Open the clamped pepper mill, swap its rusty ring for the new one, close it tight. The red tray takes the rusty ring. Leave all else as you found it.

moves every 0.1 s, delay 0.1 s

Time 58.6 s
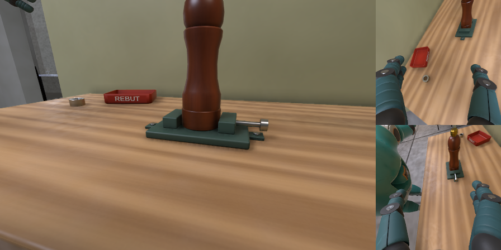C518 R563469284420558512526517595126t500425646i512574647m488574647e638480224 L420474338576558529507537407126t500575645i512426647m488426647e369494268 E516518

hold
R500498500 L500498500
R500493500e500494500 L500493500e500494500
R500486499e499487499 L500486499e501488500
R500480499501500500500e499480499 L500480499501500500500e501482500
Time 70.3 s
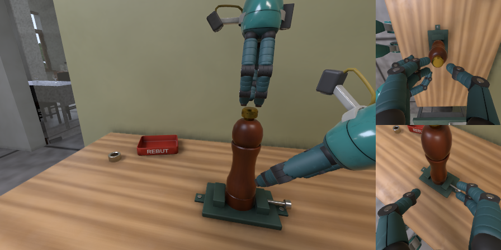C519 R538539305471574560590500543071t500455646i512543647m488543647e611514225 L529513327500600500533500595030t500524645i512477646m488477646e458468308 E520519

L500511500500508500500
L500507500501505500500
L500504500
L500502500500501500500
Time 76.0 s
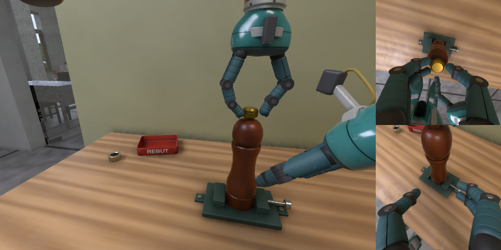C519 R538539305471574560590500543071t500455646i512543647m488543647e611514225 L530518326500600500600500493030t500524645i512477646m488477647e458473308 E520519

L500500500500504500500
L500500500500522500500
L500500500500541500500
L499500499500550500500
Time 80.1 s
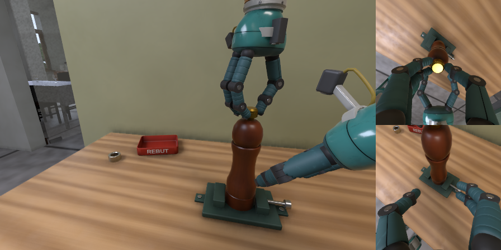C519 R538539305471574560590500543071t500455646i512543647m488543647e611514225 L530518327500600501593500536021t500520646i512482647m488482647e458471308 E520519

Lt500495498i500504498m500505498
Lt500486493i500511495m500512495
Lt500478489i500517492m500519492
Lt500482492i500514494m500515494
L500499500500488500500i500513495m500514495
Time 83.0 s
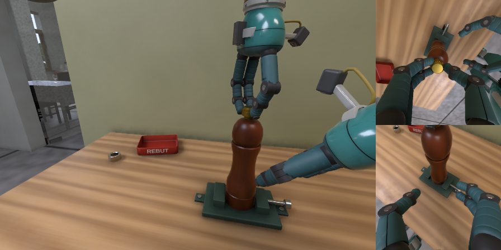C519 R538539305471574560590500543071t500455646i512543647m488543647e611514225 L529518326500600500526500403016t500517645i512484646m488484646e458472308 E520519

L500499500500444500500e501498499
L500499500500444501500
L500499501500443501500
L500499500500455500500
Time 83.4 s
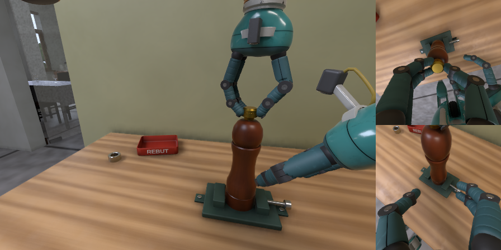C519 R538539305471574560590500543071t500455646i512543647m488543647e611514225 L530519326500600500588500453016t500517645i512484646m488484646e458473308 E520519

L500499500500479500500
L500499500500494500500
hold
hold
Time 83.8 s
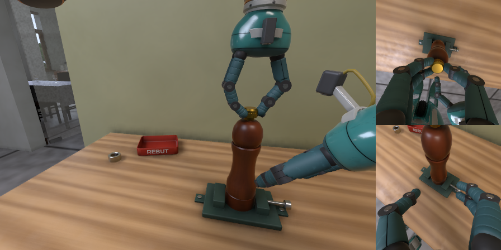C519 R538539305471574560590500543071t500455646i512543647m488543647e611514224 L530519326500600500600500493016t500517645i512484646m488484646e459474308 E520519

Lt500488495i500510496m500510496
Lt500499500i500501500m500501500
Lt500501500i500499500m500499500
Lt500502500i500497500m500498500
Lt500503500i500497500m500497500
Lt500505500i500494500m500494500
Lt500505500m500494500
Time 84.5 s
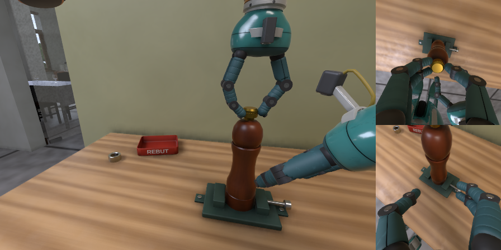C519 R538539305471574560590500543071t500455646i512543647m488543647e611514225 L530518326500600500600500493024t500521645i512480647m488480647e458474308 E520519

Lt500503500m500496500
hold
hold
L500500500500513500500
L500500499500535500500
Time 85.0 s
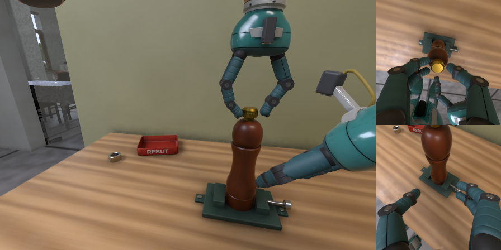C519 R538539305471574560590500543071t500455646i512543647m488543647e611514225 L530518326500600500600500493032t500525645i512476647m488476647e458474308 E520519

L499500499500550500500e498496501
L499500499500555500500
L499499500500556500500
L500499499499556499500
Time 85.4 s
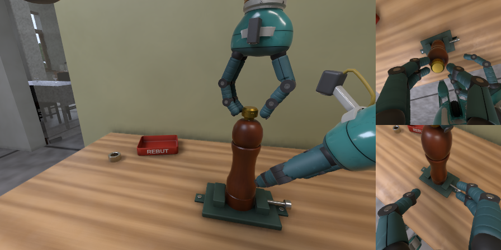C519 R538539305471575560590500543071t500455646i512543647m488543647e611514225 L529518326500600500575500434032t500525645i512476647m488475647e458473308 E520519

L500500500499556499500
L499500500500556500500
L499500500500557500500e499496501
L499500500500556500500
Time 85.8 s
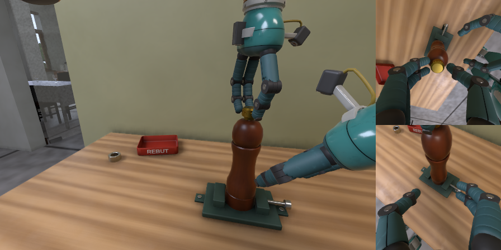C519 R538539305471574560590500543071t500455646i512543647m488543647e611514225 L529518326500600500502500400032t500525645i512476647m488475647e458473308 E520519

L499500500499556500500
L499499501499556500500
L500500501500556500500
L500500501500556499500e499497500
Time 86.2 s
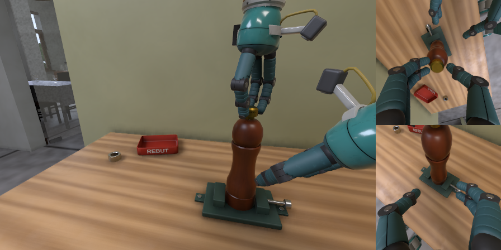C519 R538539305471574560590500543071t500455646i512543647m488543647e611514225 L529518326500600499427499431032t500525645i512476647m488475647e458472308 E520519

L500500501499557499500
L499500501500556500500
L500501500500556500500
L500500501500556500500
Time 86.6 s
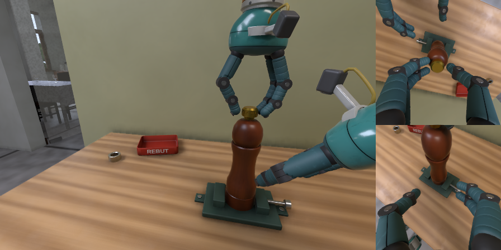C519 R538539305471574560590500543071t500455646i512543647m488543647e611514225 L529518327500600500400500507032t500525645i512476647m488475647e457471308 E520519

L501500501499556500500
L501500501499556500500e501496500
L501500500500556500500
L500500500500556499500
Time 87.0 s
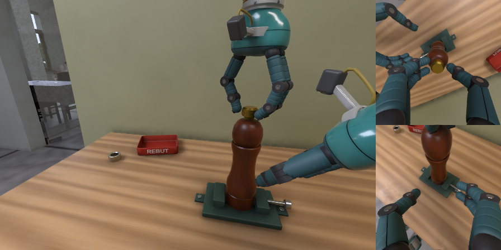C519 R538539305471574560590500543071t500455646i512543647m488543647e611514225 L529518327500600500438500579032t500525645i512476647m488475647e458471308 E520519

L500500500500557500500
L501500501500556500500
L501500500499557500500
L501500500499556500500e500497499
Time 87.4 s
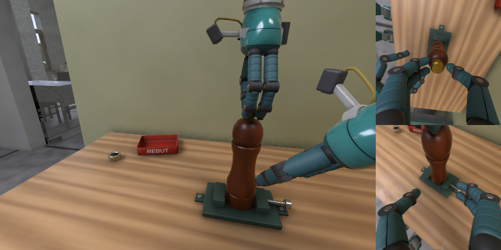C519 R538539305471574560590500543071t500455646i512543647m488543647e611514225 L529518327500600501517499599032t500525645i512476647m488475647e458471308 E520519

L501500499500557499500
L501499499500557499500
L500501499500544500500
L500500500500521500500
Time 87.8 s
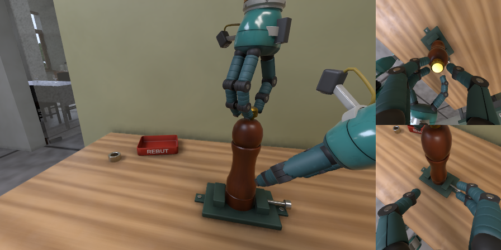C519 R538539305471574560590500543071t500455646i512543647m488543647e611514225 L530518327500600500584499554032t500525645i512476647m488475647e458471308 E520519

L500500500500506500500
hold
hold
Lt500495500i500505500m500506500
